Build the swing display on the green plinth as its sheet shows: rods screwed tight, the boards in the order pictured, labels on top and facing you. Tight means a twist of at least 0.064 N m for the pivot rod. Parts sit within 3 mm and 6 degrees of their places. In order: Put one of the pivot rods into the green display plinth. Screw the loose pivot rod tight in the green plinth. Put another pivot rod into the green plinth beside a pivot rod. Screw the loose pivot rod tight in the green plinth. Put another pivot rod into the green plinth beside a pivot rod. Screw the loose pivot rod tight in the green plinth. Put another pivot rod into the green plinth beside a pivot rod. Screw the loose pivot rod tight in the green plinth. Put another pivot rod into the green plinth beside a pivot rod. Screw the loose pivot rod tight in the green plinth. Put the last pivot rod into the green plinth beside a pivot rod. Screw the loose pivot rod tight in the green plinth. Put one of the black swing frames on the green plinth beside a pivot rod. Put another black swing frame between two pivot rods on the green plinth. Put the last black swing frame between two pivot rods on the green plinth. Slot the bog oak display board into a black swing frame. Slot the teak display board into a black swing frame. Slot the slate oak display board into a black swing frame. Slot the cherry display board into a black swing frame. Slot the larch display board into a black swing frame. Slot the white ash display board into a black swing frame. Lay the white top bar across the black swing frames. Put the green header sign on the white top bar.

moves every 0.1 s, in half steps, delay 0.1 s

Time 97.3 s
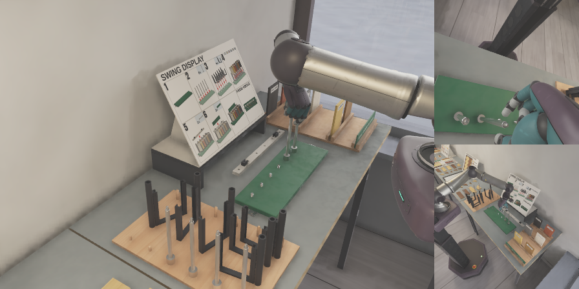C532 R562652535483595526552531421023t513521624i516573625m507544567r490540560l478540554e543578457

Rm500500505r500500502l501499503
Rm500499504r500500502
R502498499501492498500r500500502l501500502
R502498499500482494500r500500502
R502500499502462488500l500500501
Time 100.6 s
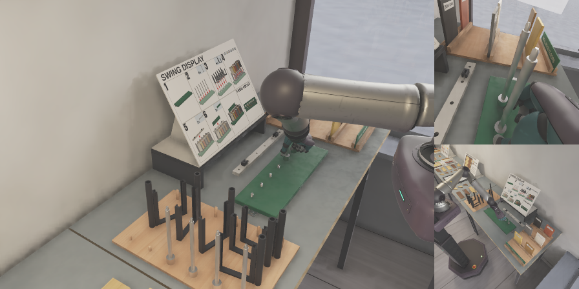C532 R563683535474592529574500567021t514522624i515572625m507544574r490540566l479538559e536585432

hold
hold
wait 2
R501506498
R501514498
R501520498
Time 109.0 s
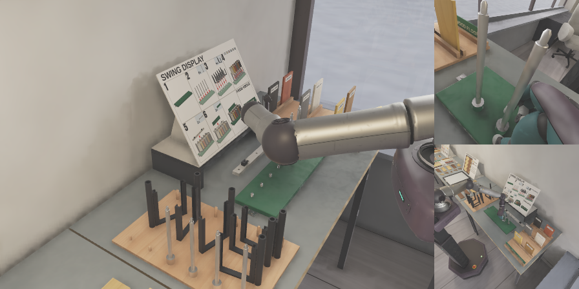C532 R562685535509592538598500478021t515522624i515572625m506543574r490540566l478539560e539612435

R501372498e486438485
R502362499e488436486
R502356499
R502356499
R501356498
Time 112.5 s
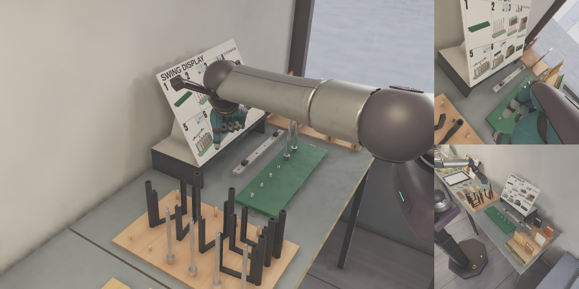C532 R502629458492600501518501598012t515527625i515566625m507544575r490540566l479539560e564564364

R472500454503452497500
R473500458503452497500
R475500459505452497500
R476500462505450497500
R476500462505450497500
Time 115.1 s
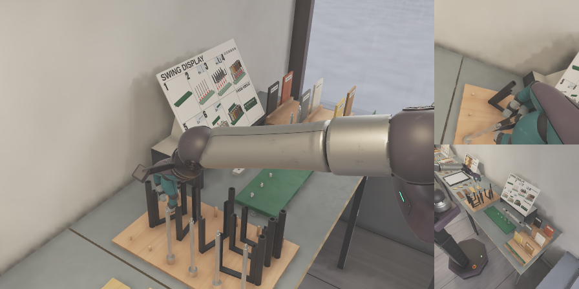C532 R475649422498600503447496585012t515527625i515566625m507544575r490540566l479539560e567570359

R502528501
R502516501
hold
hold
Rt500507500i500496501
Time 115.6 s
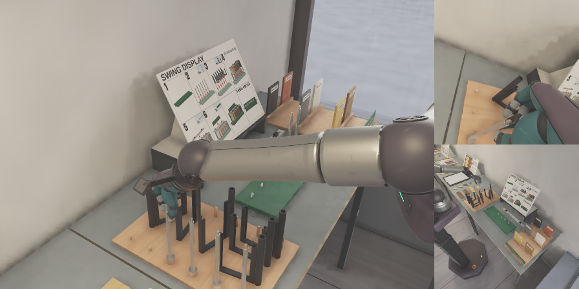C532 R475654422497600503447496585012t515527625i515566625m507544575r490540566l479539560e566572359

hold
Rt500506500i500494500
Rt500506500i501492500
Rt500505500i501493500
Rt500506500i501493500
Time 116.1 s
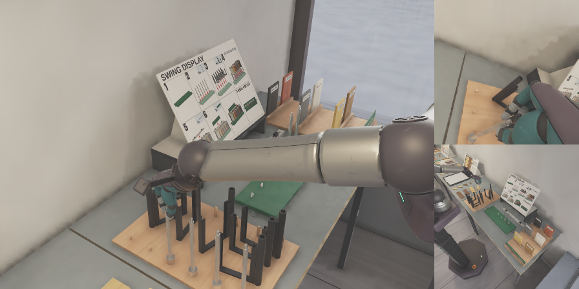C532 R475654422497600503447496585000t515536625i516558626m507544575r490540566l479539560e566572359

Rt501505498i501494498m500500499
Rt501510496i502489495m500500497r500500498l500500498
Rt502515494i503485493r500500497
Rt502516494m500500497r500500497l501500497
Rm500500497r500500497
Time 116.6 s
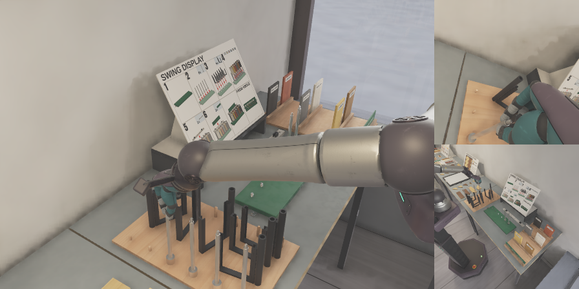C532 R475654422497600503447496585000t515537624i517556626m507544572r490540563l479539558e566572359

Rm500500497r500500497l501501498
Rt501514495m500500497r500500497l500500498
hold
Rt502514495m500500497r500501497l500500498
hold
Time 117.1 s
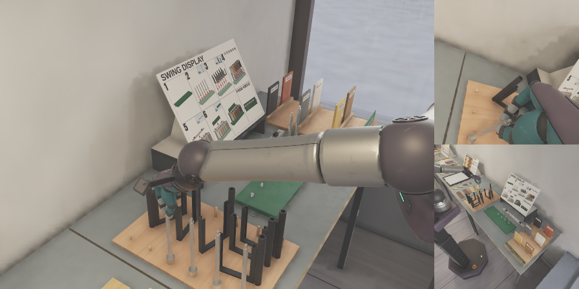C532 R475654422497600503447496585000t515537624i517557626m507544567r490540560l479539554e566572359

Rm500500497l500501498
R503492503m500500497r499501498l500501498
R503478503
R508454509m500501499r500501499l500501499
R516426517e516458501
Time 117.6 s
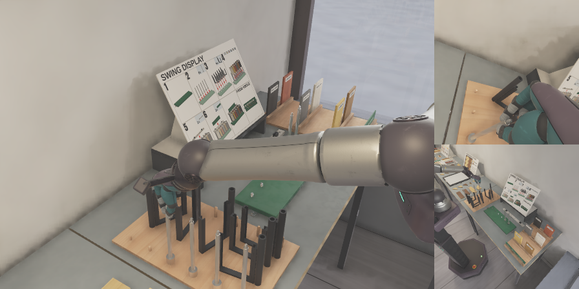C532 R475652422497600503447496585000t515537624i517557626m507544563r490542556l478541552e566570359

R532416539r500502499
R555424569
R568442587500492500500
R571460592498480499500
R564466586497466497500
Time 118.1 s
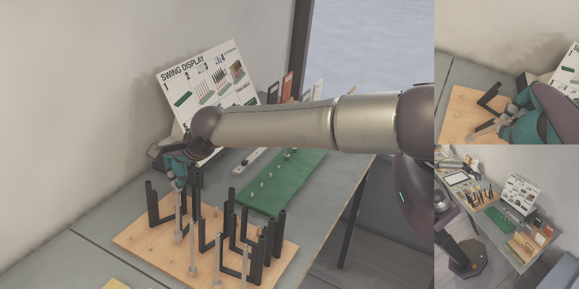C532 R483638433497600503445496584000t515537624i517557626m507545563r490543556l478542551e570554364

R558462580497456497500
R552452576495452496500
R550444576493450496500
R552438578491450495500
R555438583492450493500t503514495
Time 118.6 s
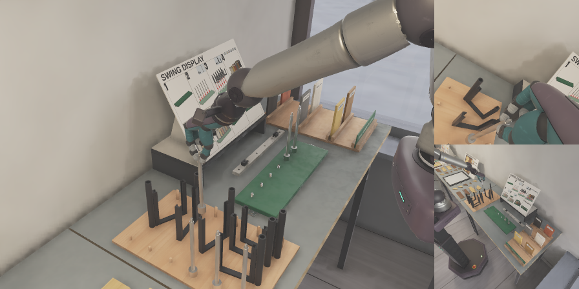C532 R495630449500600498423501563000t515537624i517557626m507545563r490543556l478542551e575523395

R560440591493450494500e567422666
R570448602495450494500e567444647
R580460609497450497500e561462631
R587474616499450498500e549478615
R590488617500450500500e537490601
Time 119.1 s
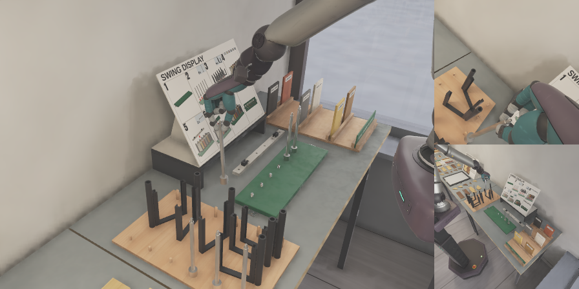C532 R508620468506600495406507533000t516537624i517557626m507545563r490543556l478542551e588511426

R590504617501450502500e521502592
R589520608500450506500e507512590
R584536596502450509500
R575546583503450511500
R568554573502450513500
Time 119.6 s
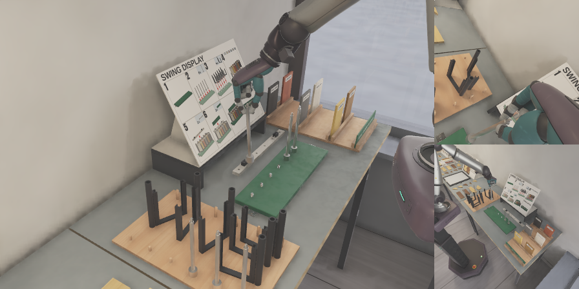C532 R526623490504600497400504498000t516537624i517557626m507545563r490543556l478542551e590513444

R564556567500450513500
R561552562499450510500
R559544561500452508500
R555534560500454506500
R560528570501462504500
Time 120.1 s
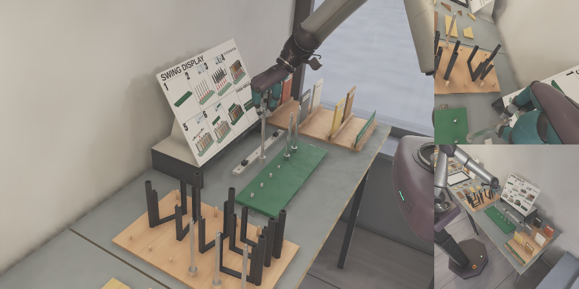C532 R538634504497600498407497464000t516537624i517557626m507545563r490543556l478542551e588522463

R570524586
R576534594
R572550588e503558574
R554560564
R531558536
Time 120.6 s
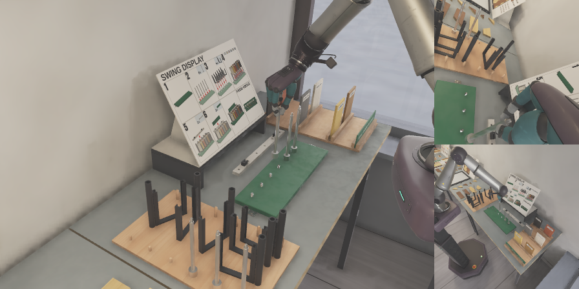C532 R551641521496600498413496452000t516537624i517557626m507545563r490543556l478542551e589532477

R514542515500500500500
hold
R503508497
hold
hold
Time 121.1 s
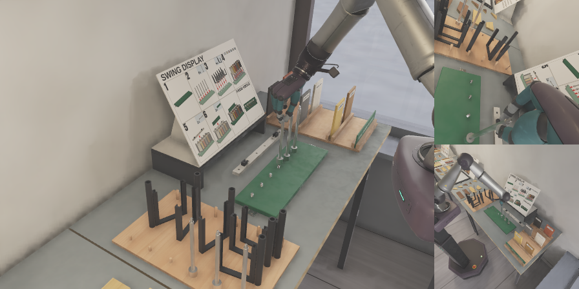C532 R554648524496600497413496452000t516537624i517557626m507545563r490543556l478542551e589536481

hold
hold
hold
hold
R501498496
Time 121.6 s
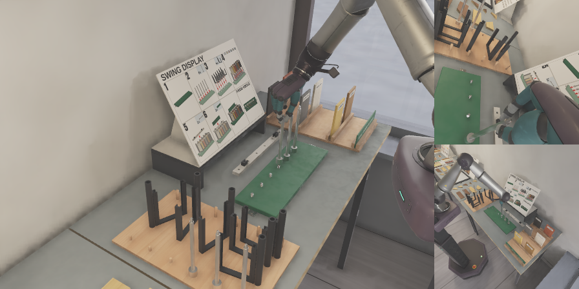C532 R554648524496600498413496452000t516537624i517557626m507545563r490543556l478542551e589536481

hold
hold
R503498497
R503502497t503514495
R503506497
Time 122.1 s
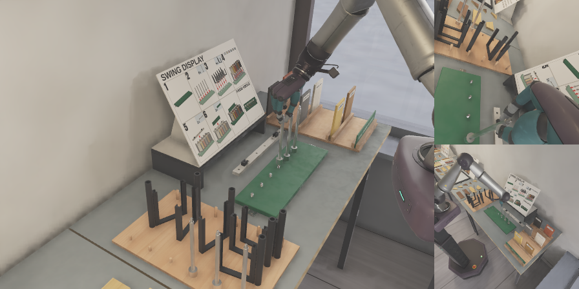C532 R554648524496600498413496452000t516537624i517557626m507545563r490543556l478542551e589536481

R501508496
R501510496
R501510496
R503510497
R502512499
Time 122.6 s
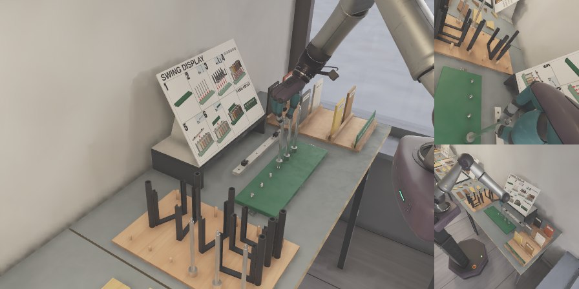C532 R553650523496600498413496452000t517537624i517557626m507545563r490543556l478542551e589537481

R502498499
hold
hold
hold
hold
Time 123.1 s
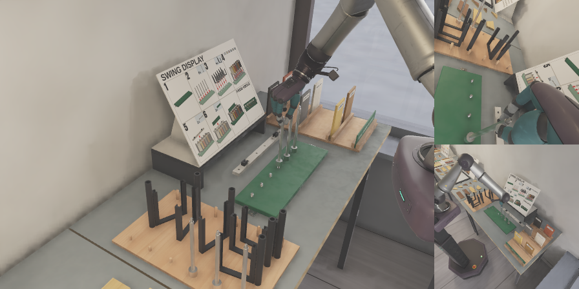C532 R554650523496600498413496452000t517538624i517557626m507545563r490543556l478542551e589537482

hold
R503490497
R503484497
R503486497
R501494498
R501500498
hold
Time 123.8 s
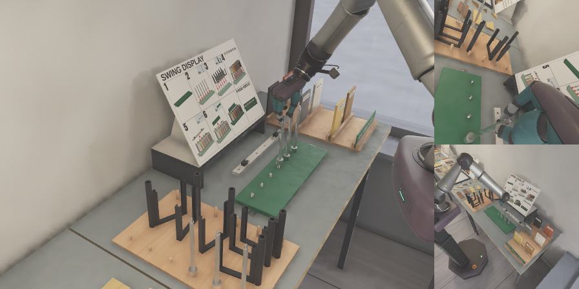C532 R554649523497600498413496452000t517537624i517557626m507545563r490543556l478542551e589536481

hold
hold
R502500499
R502500501
hold
hold
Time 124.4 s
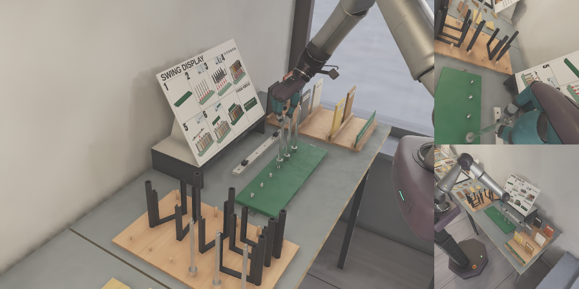C532 R554649524496600498413496452000t517537624i517557626m507545563r490543556l478542551e589536481

hold
R501500498
R501502498
R501506498
R501508498t500514495
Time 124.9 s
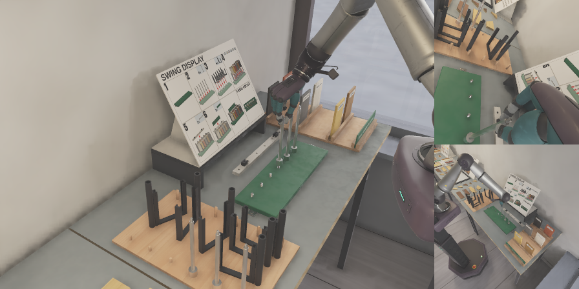C532 R553650524497600498413496452000t517537624i517557626m507545563r490543556l478542551e589537481

R502510499
R502512499
R502510499
hold
R502502499
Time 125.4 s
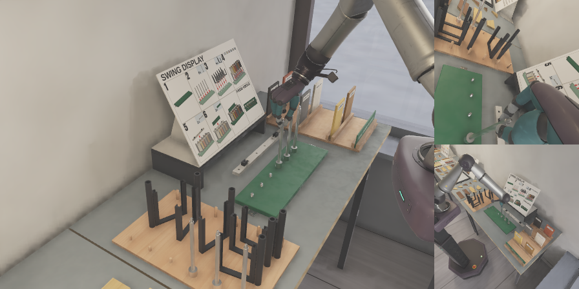C532 R554652523497600497413496452000t518537624i517556625m507545563r490543556l478542551e589538483

R500498500
hold
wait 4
R500498500503526497500
R501498498507556490500t499516494i501484494
R499498498508594481500
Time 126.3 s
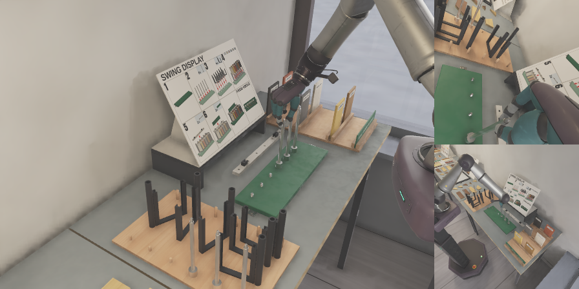C532 R554652523498600499408498461000t518537624i516556625m507545563r490543556l478542551e589536481

R496498499505620476500
R498498501500636473500e463452416
R499498502494640471500
R499498504491632474500
R501500504490622478500
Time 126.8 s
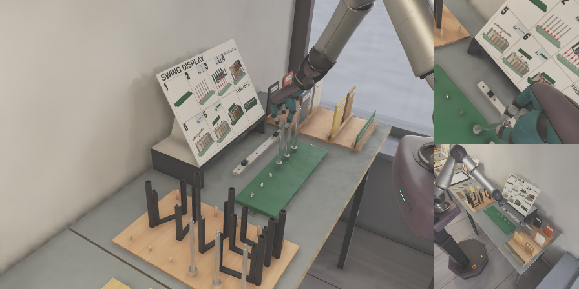C532 R554652523514599491413517546000t515536624i516555625m507545563r490543556l478542551e581527465

R503500505488614484500e393530410
R505500506485614487500t503517494i502486495
R505500504484616489500e370580398
R508500502488626492500
R508500500493636496500
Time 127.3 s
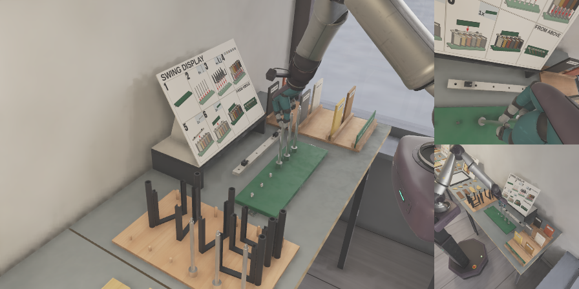C532 R554652524506595471476530592000t514535625i516555625m507545563r490543556l478542551e558538447

R511500497497642497500e396620406
R509500497499646498500e413624422
R508500494499646498500e430622441
R507500492498646499500e450608466
R507500492500646500500t505518494i503487495e466592490
